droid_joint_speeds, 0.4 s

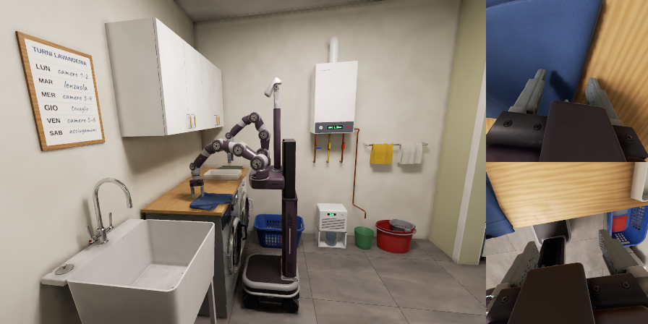R joints 7 -7 23 113 0 50 -8, 352 -228 1123, 1 0 -100, 1 -100 0, 94. L joints -11 57 11 66 -11 53 109, 541 126 921, -9 17 -98, 100 3 -9, 64. Torso joints 768. Base. Camera -65 1630 1484, 16 -97 -19, -99 -16 -3

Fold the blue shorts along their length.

[0.00, 0.00, 0.00, 0.00, 0.00, 0.00, 0.00, 0.00, 0.01, 0.08, -0.01, -0.07, 0.00, 0.00, 0.02, 0.32, 0.000, 0.000, 0.000, 0.000]
